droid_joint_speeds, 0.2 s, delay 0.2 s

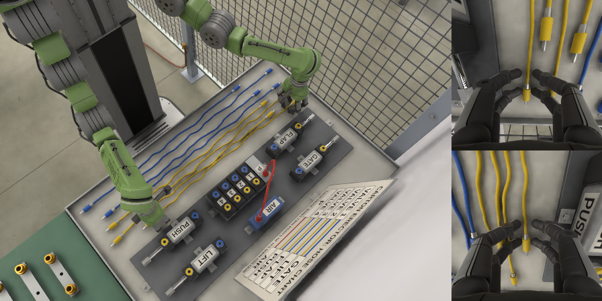R joints 10 16 16 77 56 -140 40, 542 -270 15, 0 3 -100, 100 8 0, 16, tips 18 -16 146, 18 16 146, -18 16 147, -18 -17 147. L joints 20 10 42 49 45 -125 24, 543 362 15, 1 -2 -100, -100 -1 -1, 16, tips 18 16 146, 18 -16 147, -18 -16 146, -18 16 146. Torso joints 752. Base. Camera 881 -294 1159, -29 28 -91, 67 74 1

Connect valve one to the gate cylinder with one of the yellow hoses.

[0.00, 0.00, 0.00, 0.00, 0.00, 0.00, 0.00, 0.95, 0.000, 0.025, 0.000, 0.000, -0.025, 0.001, 0.000, -0.029, 0.001, 0.000, 0.023, -0.003, 0.00, 0.00, 0.00, 0.00, 0.00, 0.00, 0.00, 0.94, 0.000, -0.020, 0.000, 0.000, 0.027, -0.001, 0.000, 0.028, -0.002, 0.000, -0.023, -0.003, 0.000, 0.000, 0.000, 0.00]
